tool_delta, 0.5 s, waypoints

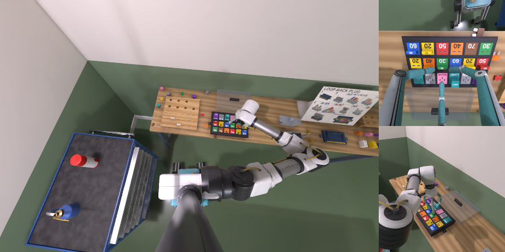R 345 998 423, 2 99 14, -80 -7 59, 43, tips 0 -28 199, 24 14 199, -24 14 200. Base. Camera 1092, -1 93 36, 100 1 0

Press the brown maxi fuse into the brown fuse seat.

R501499499500500500500t500500500i499500500m500500500 B457500500
